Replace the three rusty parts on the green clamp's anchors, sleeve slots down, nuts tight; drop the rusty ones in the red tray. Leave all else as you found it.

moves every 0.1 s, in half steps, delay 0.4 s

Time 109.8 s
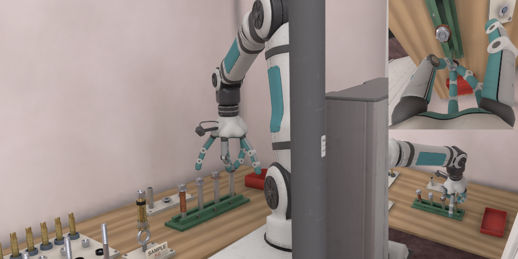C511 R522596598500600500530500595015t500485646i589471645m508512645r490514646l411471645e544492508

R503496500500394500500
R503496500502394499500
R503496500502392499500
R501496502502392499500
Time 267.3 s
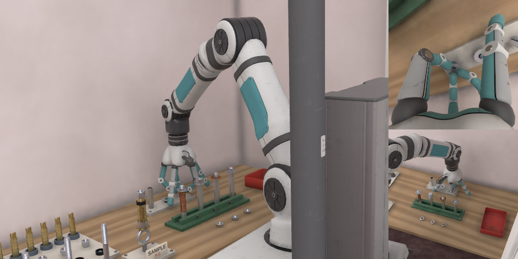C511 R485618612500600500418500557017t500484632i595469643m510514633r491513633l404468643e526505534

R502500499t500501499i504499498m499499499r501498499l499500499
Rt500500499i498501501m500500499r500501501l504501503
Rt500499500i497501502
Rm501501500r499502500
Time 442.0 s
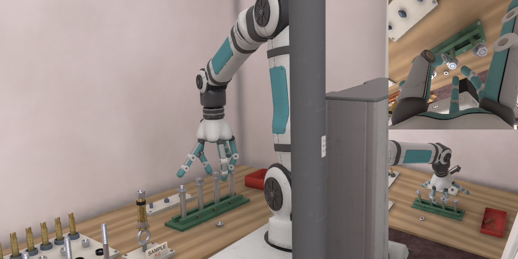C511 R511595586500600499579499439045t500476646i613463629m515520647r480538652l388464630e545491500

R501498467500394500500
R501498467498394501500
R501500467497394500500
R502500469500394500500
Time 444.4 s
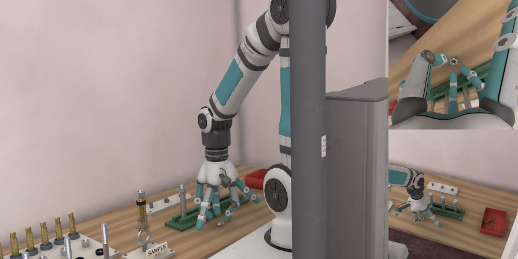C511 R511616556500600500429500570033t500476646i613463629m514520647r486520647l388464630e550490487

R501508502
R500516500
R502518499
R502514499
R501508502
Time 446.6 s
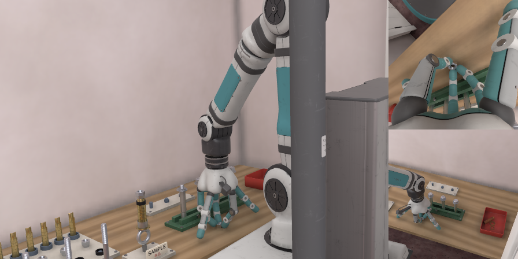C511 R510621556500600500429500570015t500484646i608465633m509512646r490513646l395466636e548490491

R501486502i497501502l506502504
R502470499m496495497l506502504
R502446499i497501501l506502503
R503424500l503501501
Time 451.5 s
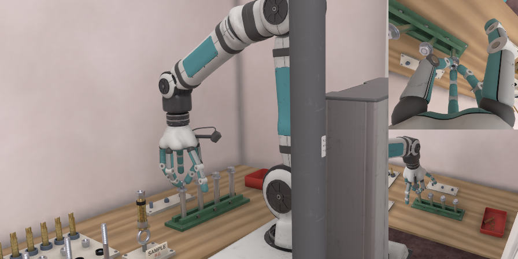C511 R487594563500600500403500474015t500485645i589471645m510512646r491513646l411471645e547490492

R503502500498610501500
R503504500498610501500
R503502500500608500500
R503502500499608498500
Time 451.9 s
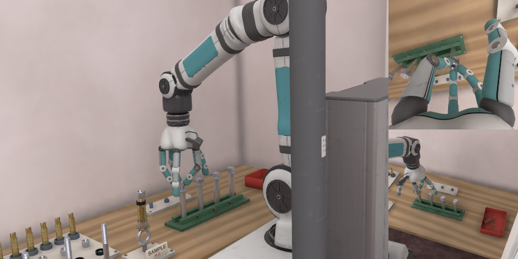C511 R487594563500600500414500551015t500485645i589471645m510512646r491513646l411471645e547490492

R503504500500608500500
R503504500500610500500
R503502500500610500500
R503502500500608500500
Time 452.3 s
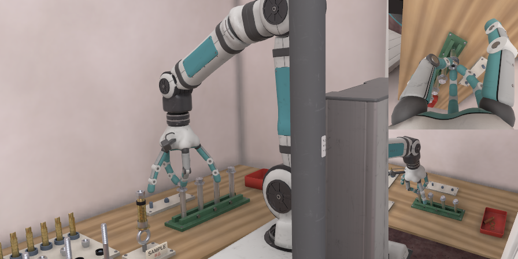C511 R487594563500600500477500597015t500485646i589471645m509512646r491513646l411471645e547490492

R503502500500608500500
R503502500500608500500
R503502500500608500500
R502502499500608500500
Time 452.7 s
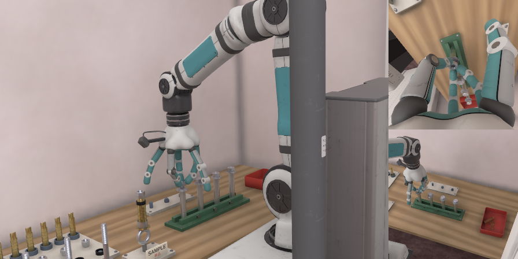C511 R487594563500600500555500584015t500485646i589471645m509512646r491513646l411471645e547490492

R502502499500610500500
R501502502500610500500
R501502502500608500500m492493494r507489493
R502502499500580500500t500505498m496497498r503495497
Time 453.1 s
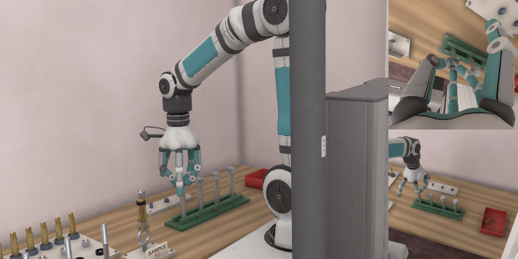C511 R487594563500600500598500519015t500485646i589471645m509512646r491513646l411471645e547490492

Rt500499500m501500500r500499500
R501502502500480500500r500501500
R501504502500430500500t500499500m501500500
R500502500500402500500t500499500m501501500r500501500
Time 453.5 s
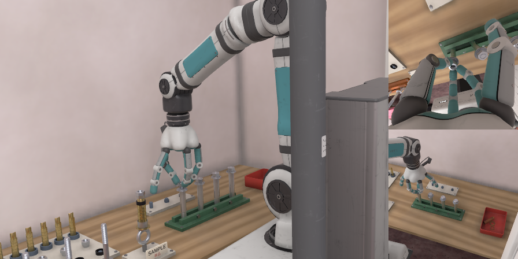C511 R487594563500600500583500445015t500485646i589471645m509513646r490513647l411471645e547490492

R502500499500394500500t500498500i502499499m501502500r499501500l498500499
R503498500500392500500t500497499m502503499r498503499
R503498500500392500500m502503499
R502498499500392500500t500499500i505499498m502502500l495498498
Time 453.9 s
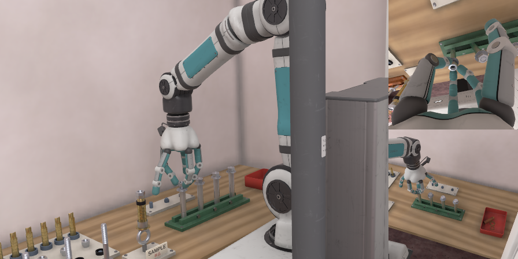C511 R487595563500600500595500468018t500483646i589471645m510513647r490515647l411471645e547490492

R502500499500394500500t500499501i513496493l487495493
R501500502500394500500i516495490r499500501l484495490
R501500502498394501500l486496490
R503498500498392501500i510496492l489497492
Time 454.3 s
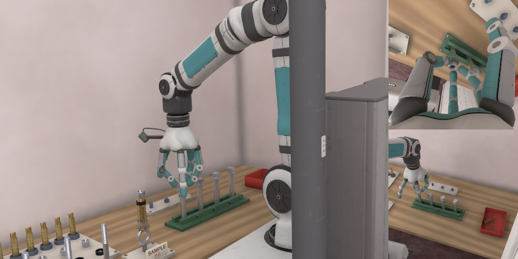C511 R487595563500600500593500537023t500480646i590471644m511516646r488516646l410471644e547490492

R503498500500392500500i507497494l493498494
R503498500500394500500i506498495l495498496
R500500500500394500500
R500500500501394502500
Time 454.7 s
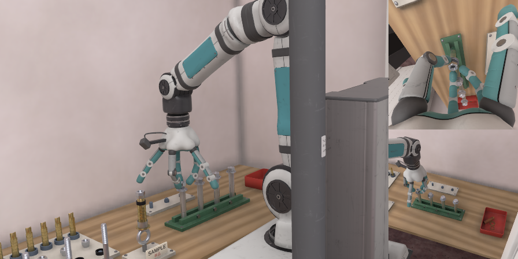C511 R487595563500600499529501596026t500479647i606466635m513517646r487517647l394466634e547490492

R502500499501392502500
R503498500500392500500
R503498500500394500500
R501500502500394500500
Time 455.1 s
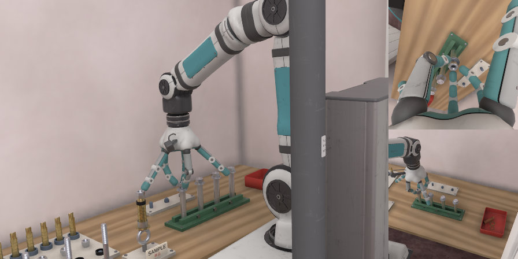C511 R487595563500600500451500587026t500479647i613463629m513517646r487517647l387463629e547490492

R500500500500394500500
R500500500500394500500
R503498500500392500500
R503498500501392502500
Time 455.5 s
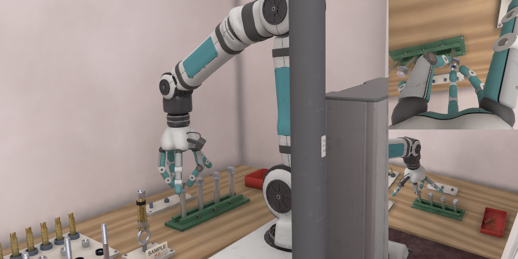C511 R487595563500600500403500526026t500479647i613463629m513517646r487517647l387463629e547490492

R503498500501394502500
R502500499500394500500
R502500499500394500500
R501498502500394500500
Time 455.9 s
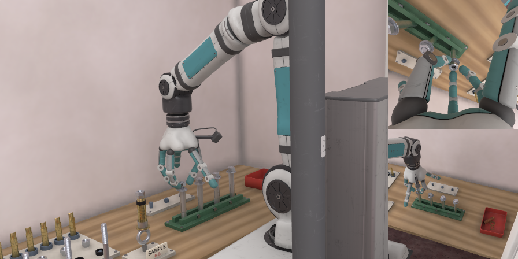C511 R487595563500600499414500448026t500479647i613463629m513517646r487517647l387463629e547490492

R503498500501392502500t500503500m498498500r502497500
R502500499501392502500t500505500m497496500r504496500
R502498499500406500500t500505500r504495500
R501498502500446500500t500505500m497496500r504495499
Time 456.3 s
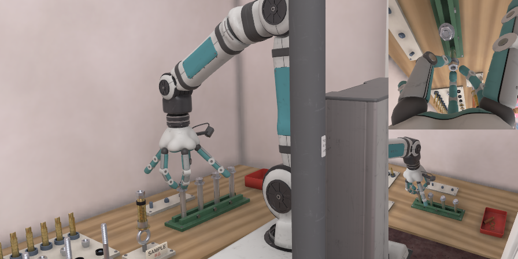C511 R487595563500600499477499403026t500479647i613463629m513517646r487517647l387463629e547490492

Rt500501499m499499500r501498499
R503500500t500505497i499500501m497495497r503495497l501500501
Rt500510494i496501504m495491494r506492494l504501504
Rt500513493i493502506m494490493r508491493l507502506
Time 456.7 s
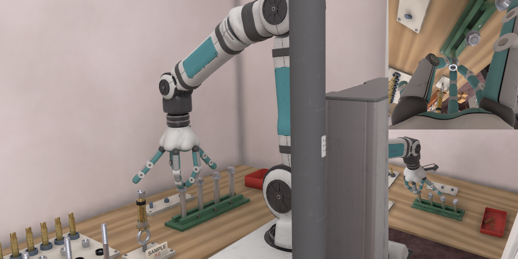C511 R487595563500600500547500412018t500483647i613463629m510514647r490514647l387463629e547490492

Ri493503506l507503506
Ri494502505l506502505
R502498503i494502505l506502505
Ri494502505l506502505
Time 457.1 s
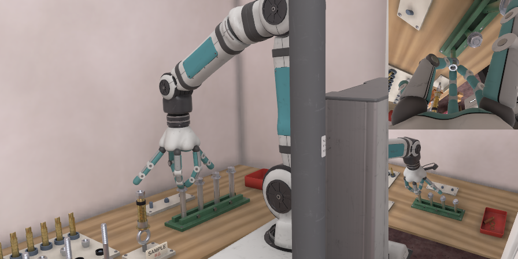C511 R487595563500600500549500413015t500484646i611464631m509513646r490512646l389464631e547490492

Ri494502504l506502504
Ri497501502m495490494l503501502
hold
R504498502500532500500i497501501r508491494l503501501
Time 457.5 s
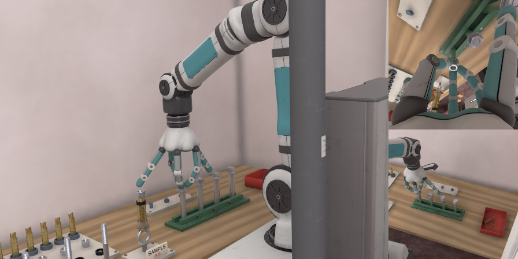C511 R487595563500600500549500413015t500485646i604466637m509514646r491512646l396466637e547490492

R504498502500576500500
R504498502500600500500i497501502l503501502
R504498502500606500500i495502503l505502503
R504498502500608500500
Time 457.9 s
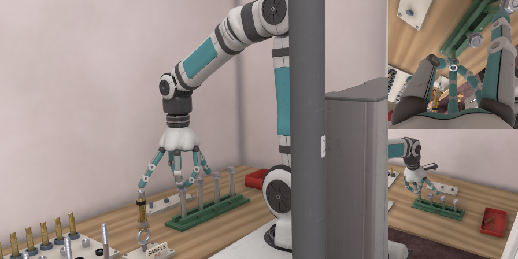C511 R487595563500600500549500413015t500485646i599468640m509514646r491512646l401468640e547490492

R503498500499610498500i497501501r507490494l503501501
R503498500499610498500i498500501m494489494r506490494l502500501
R503498500500608500500
R503498500500606500500i497501501l503501501
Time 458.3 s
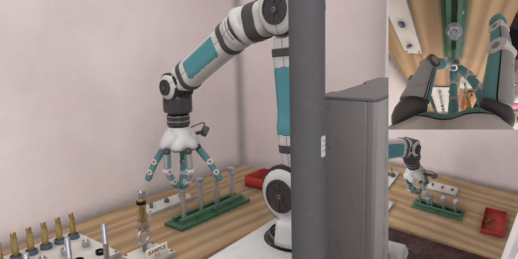C511 R487595563499600500476500403015t500485646i594470643m510514646r492513646l406470643e547490492

R503498500500608500500i499501500l501501500
R503498500500608500500
R503498500500608500500i499500500m492490493l501500500
R503498500500606500500
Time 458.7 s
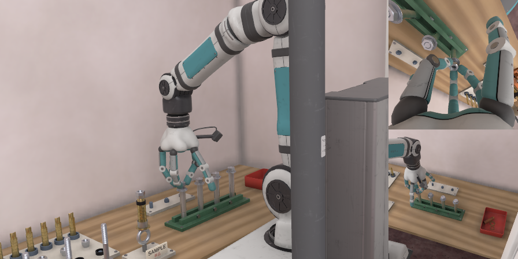C511 R487595563500600500413500451015t500485646i591470644m510513646r492513646l409470644e547490492

R503498500500606500500
R503498500498608501500
R501498502498608501500
R501498502500608500500
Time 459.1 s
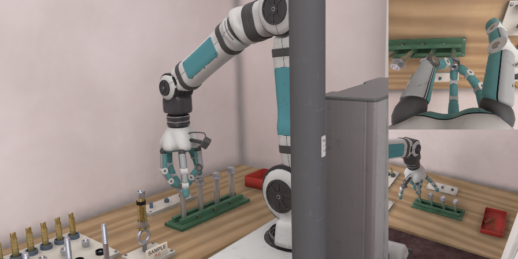C511 R487595563500600500404500529015t500485646i589471645m511513646r492513646l411471645e547490492

R501498502500606500500
R501498502500606500500m492491494r504491495
R501498502500608500500
R501498502500608500500
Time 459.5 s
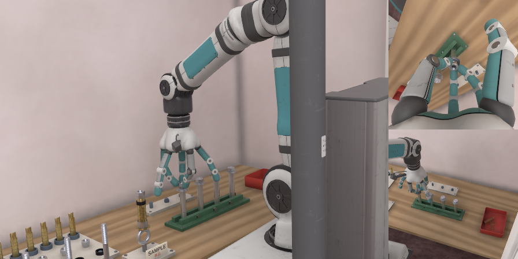C511 R487595563500600500454500589014t500485646i589471645m510513646r492512646l411471645e547490492

R501498502500608500500
R501498502500606500500
R501498502500606500500
R501498502500608500500
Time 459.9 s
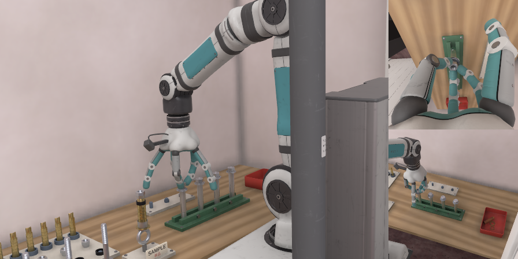C511 R487595563500600500532500595014t500484646i589471645m509513646r491512646l411471645e547490492

R501498502500608500500
R501498502500606500500m495490494r506492494
R502498503502606499500
R502498503502608499500
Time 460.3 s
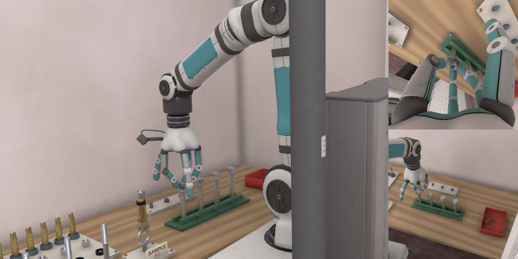C511 R487595563500600499590500543014t500484646i589471645m509513646r491512646l411471645e547490492

R501498502500590500500t500508496m497494497r504495497
R502498503500548500500t500501500m499499500r501499500
R502498503500496500500t500499500m500501500r499500500
R503498500500442500500
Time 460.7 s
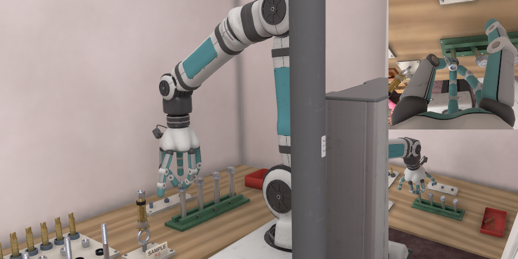C511 R487595563500600500594500465015t500484646i589471645m509513646r491512646l411471645e547490492

R503498500500406500500t500499499m501500499r500500499
R501500502501394502500t500499499m501500499r501501499
R501500502501392502500t500496500i502500499m503502500r500503499l498500499
R503500500500392500500m502502500r499503499
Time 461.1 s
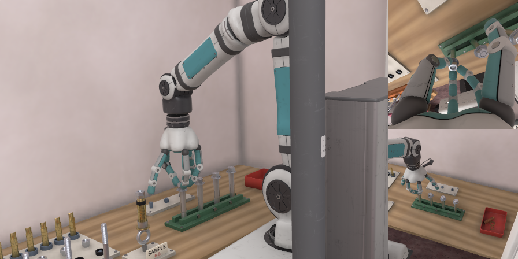C511 R487595563500600500584500446018t500483647i589471645m509515647r489513647l411471645e547490493

R502498499500394500500
R502498499500394500500i509497495l491497495
R503498500500392500500i515495491m501501501r500501501l485495491
R503500500500392500500
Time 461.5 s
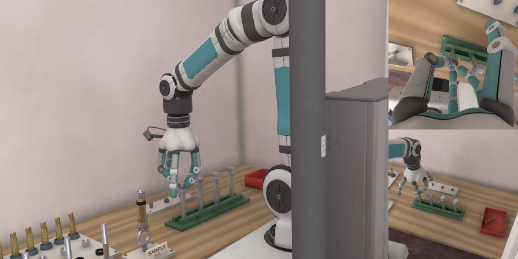C511 R487595563500600500598500522022t500480646i589471645m511515646r489515646l411471645e547490492

R501500502500394500500i511496493l489496493
R500500500500394500500i508497494l492497494
R502498499500394500500i507497494l493498494
R503498500500394500500
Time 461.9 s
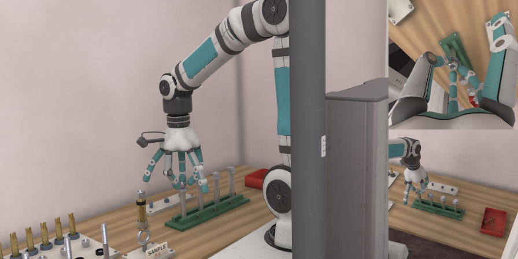C511 R487595563500600500552500585026t500479647i600468639m512517646r487517646l400468639e547490492

R503498500500392500500i503499497l496499497
R501500502500392500500i502500498
R502500499500394500500
R502500499500394500500
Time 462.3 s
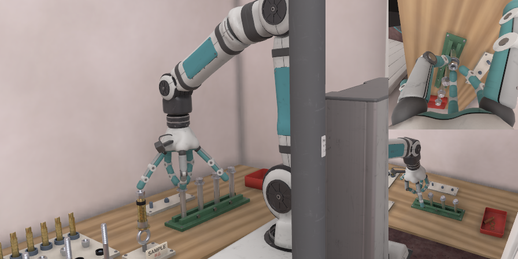C511 R487595563500600500485500599026t500479647i609464632m512517647r488517647l391464632e547490492

R502498499500394500500
R501498502500394500500
R501498502500392500500
R503500500500392500500
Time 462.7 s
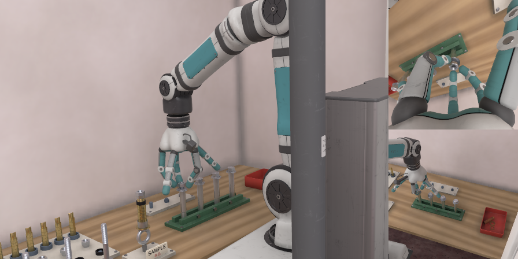C511 R487595563500600500413500550026t500479647i612464629m512517647r488517647l387464629e547490492

R502500499500394500500
R502498499500394500500
R501498502500394500500
R501498502501394502500
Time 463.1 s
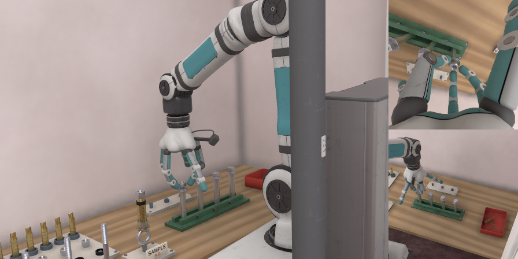C511 R487595563500600500402500482026t500479647i613464629m512517647r488517647l387464629e547490492

R503500500501392502500
R502498499500392500500t500502500m499498500r501498500
R502498499500394500500t500505500m497496500r503495500
R503500500500398500500m497496500
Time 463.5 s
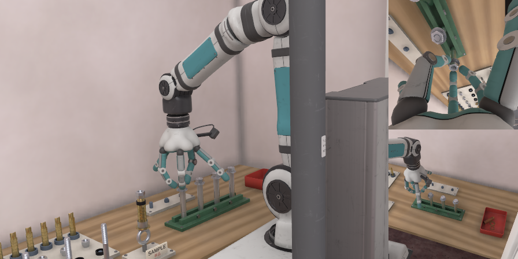C511 R487595563500600500453500412026t500479647i613464629m512517647r488517647l387464629e547490493

R503500500500434500500t500505500m497495500r504495500
R501498502500474500500t500501499m499499499r502498498
Rt500505497i498500502m498496497r504495496l502500502
Rt500509494i496501504m495493494r507492493l505501504
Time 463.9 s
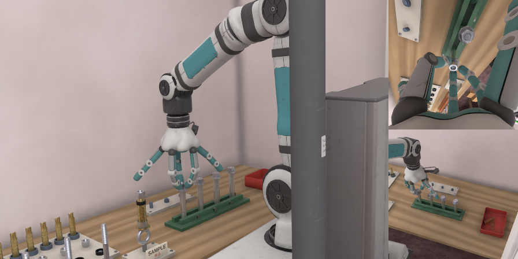C511 R487595563500600500521500402023t500481647i613464629m511516647r488516647l387464629e547490492

R503498500500506500500t500512493i494502505m494491494r508489493l506502505
R503498500500542500500t500509495i494502505m495493496r506491495l506502505
R500498500500582500500t500507497i494502505m497495498r505493496l506502505
R500498500500602500500t500508496i494502505m495495497r505491495l506502505
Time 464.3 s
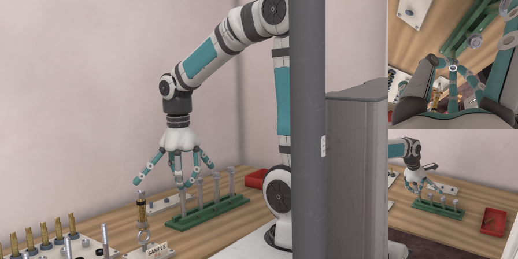C511 R487595563500600500549500413016t500484646i612464630m509513646r490514647l388464630e547490492

R501498502500606500500t500509495i494502504m494494495r505490494l506502505
R501498502500608500500t500510494i494502504m492493494r505488493l506502504
R501498502500608500500i494502504
R501498502500608500500i493502504l502501501
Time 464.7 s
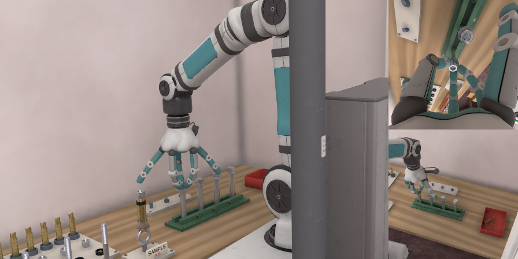C511 R487595563500600500511500401015t500485646i605466635m510512646r491514647l395466636e547490492

R501498502500608500500i493502504l504501502
R501498502500606500500i494502503l505502503
R501498502500606500500i495502503
R502498503500608500500m492494495r504488494l504501502
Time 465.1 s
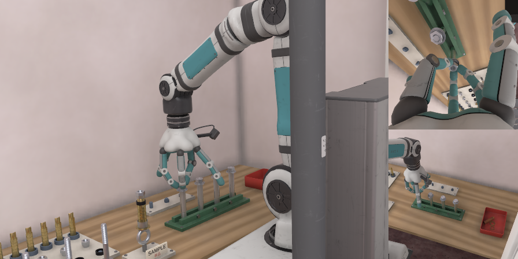C511 R487595563500600499436500423015t500485645i598468640m510512646r491514646l402468641e547490493

R502498503500608500500
R502498503500606500500
R502498503500606500500i499500500l502501501
R502498503500608500500
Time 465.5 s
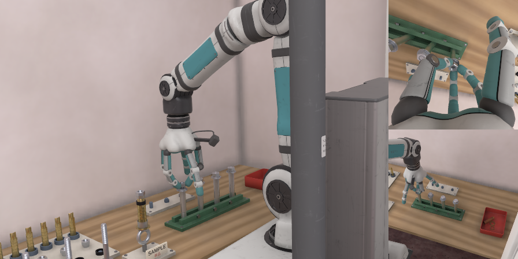C511 R487595563500600499400500493015t500485645i591470644m510512646r491514646l406470643e547490492

R502498503500608500500
R504498502500608500500
R504498502500606500500
R504498502499606498500
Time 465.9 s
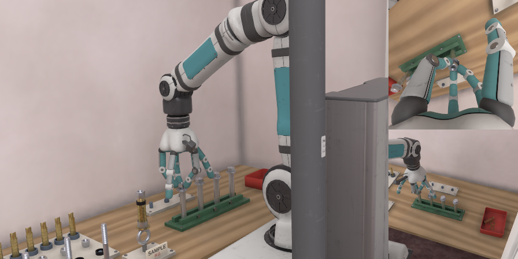C511 R487596563500600500425500567015t500485645i589471645m509512646r491513646l409470644e547490492

R504498502499608498500
R504498502500608500500
R506498501500606500500
R506498501500606500500
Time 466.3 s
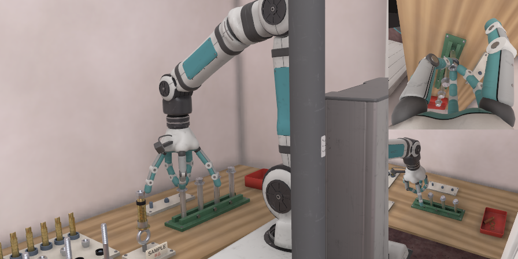C511 R487596563500600500496500600014t500485646i589471645m509511645r491513646l409471645e547490492

R504498499500608500500
R504498499500608500500t501511494m494496496l502500500
R504498499500608500500
R503498500500606500500
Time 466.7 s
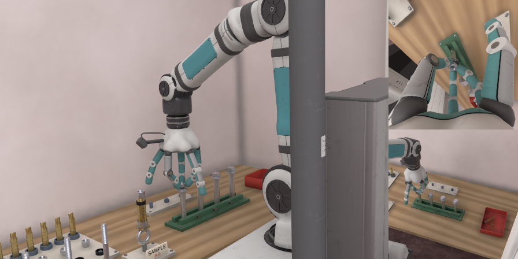C511 R487596563500600500569500572014t500484646i589471645m509511645r490513646l409471645e546490493

R503498500500606500500
R502498499499608498500
R502498499500584500500t500506497m497497498r503494497
R502498499500538500500t500499500m500499500r501500500
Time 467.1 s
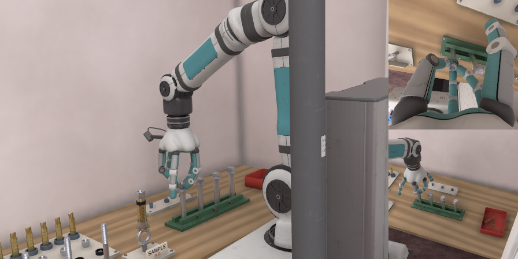C511 R487596563500600500600500500014t500485646i589471645m508512645r490513646l412471645e547490493

R502498499500484500500m501500500r500501500
R500498500500432500500t500499500m500501500r499500500
R500498500500402500500m500501499r499501499
R503498500500394500500t500499499i502500499m501501499l498500499
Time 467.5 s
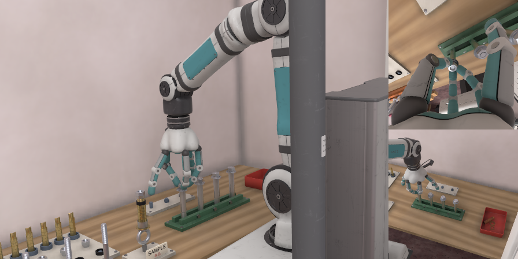C511 R487596563500600500579500438015t500484646i589471645m508512645r490513647l412471645e547490493

R503500500500394500500t500498499m502502499r498502499
R503500500500394500500r499502500
R500498500498392501500i503499498r499502500l497499499
R500498500498392501500t500499501i511496494m501501501l488496493
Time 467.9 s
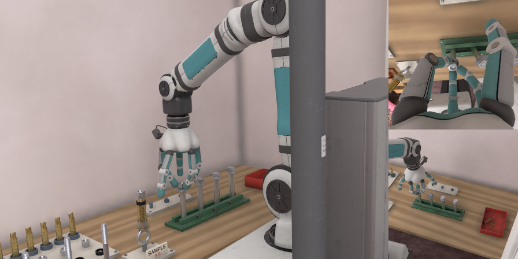C511 R487596563500600500599500486019t500482646i589471645m509514646r489514647l411471645e547490493

R503500500501394502500t500499501i516494490m501501501l485495491
R503500500501394502500i515495490m501501501r500501500l487496492
R503498500500394500500i511496491m501501501l491497493
R501498502500392500500i507498494l492497494
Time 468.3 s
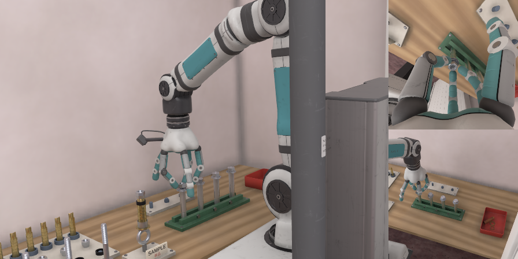C511 R487595563500600499579500561023t500480645i592470644m511516645r487516646l408470644e546490493

R500498500500392500500i505498496l493498494
R502500499500394500500
R503500500500394500500
R503498500500394500500l498499498
